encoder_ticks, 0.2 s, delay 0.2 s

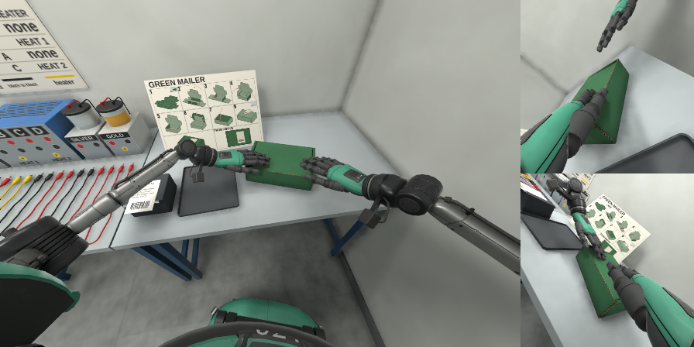R joints 22 61 -34 125 55 -40 4, 452 -124 87, 21 22 -95, 69 66 30, 30, tips 55 104 74, 27 144 97, 4 153 102, -17 145 97, -40 123 85. L joints 37 44 -39 90 91 -52 -52, 528 136 27, 11 -26 -96, -40 87 -28, 32, tips 56 -104 74, 27 -145 94, 4 -156 100, -17 -146 96, -40 -123 85. Torso joints 258. Base. Head 8 42. Camera 129 12 509, 66 10 -75, 14 -99 -2
2295,2737,1666,3475,2677,1593,2095,30,55,104,74,27,144,97,4,153,102,-17,145,97,-40,123,85,2467,2553,1603,3074,3088,1459,1457,32,56,-104,74,27,-145,94,4,-156,100,-17,-146,96,-40,-123,85,258,0,0,2048,2139,2527

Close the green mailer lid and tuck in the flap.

2295,2736,1666,3476,2674,1591,2096,29,56,104,74,27,143,97,4,153,102,-18,145,97,-40,122,86,2470,2559,1605,3084,3086,1454,1468,29,56,-104,74,27,-144,96,4,-151,104,-18,-144,99,-40,-123,86,258,0,0,2048,2139,2526
